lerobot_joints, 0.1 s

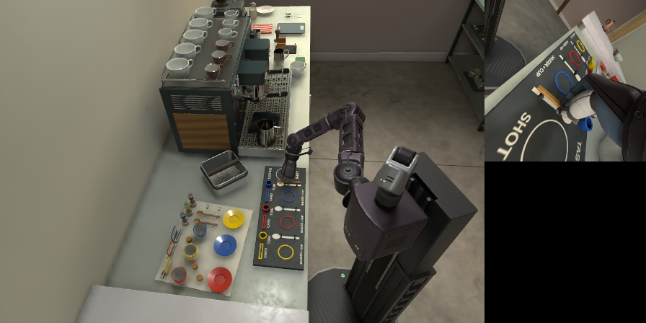R joints 78 124 -117 105 135 -50 -116, 167 -451 -3, 15 -8 -99, 45 89 0, 0, tips 12 32 105, 13 48 106, 5 37 56, -8 34 50, -18 34 45. Torso joints 694. Base. Camera 539 436 1208, -12 -66 -74, -96 27 -8
{"j1.pos": 78.4, "j2.pos": 123.6, "j3.pos": -116.6, "j4.pos": 105.3, "j5.pos": 135.1, "j6.pos": -49.7, "j7.pos": -116.3, "grip.pos": 0, "thumb_x.pos": 12.2, "thumb_y.pos": 31.7, "thumb_z.pos": 105.0, "index_x.pos": 13.3, "index_y.pos": 48.1, "index_z.pos": 105.8, "middle_x.pos": 5.2, "middle_y.pos": 37.0, "middle_z.pos": 56.2, "ring_x.pos": -8.2, "ring_y.pos": 34.4, "ring_z.pos": 50.4, "little_x.pos": -18.2, "little_y.pos": 34.0, "little_z.pos": 45.4, "t1.pos": 694.1, "forward.pos": 0.0, "left.pos": 0.0, "turn_left.pos": 0.0}

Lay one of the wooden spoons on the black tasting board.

{"j1.pos": 78.7, "j2.pos": 123.4, "j3.pos": -117.2, "j4.pos": 105.1, "j5.pos": 135.1, "j6.pos": -49.5, "j7.pos": -116.6, "grip.pos": 0, "thumb_x.pos": 13.5, "thumb_y.pos": 38.7, "thumb_z.pos": 103.0, "index_x.pos": 14.3, "index_y.pos": 41.5, "index_z.pos": 103.6, "middle_x.pos": 5.1, "middle_y.pos": 36.9, "middle_z.pos": 56.9, "ring_x.pos": -8.3, "ring_y.pos": 33.7, "ring_z.pos": 51.1, "little_x.pos": -18.0, "little_y.pos": 34.0, "little_z.pos": 45.2, "t1.pos": 694.1, "forward.pos": -0.1, "left.pos": 0.0, "turn_left.pos": 0.0}
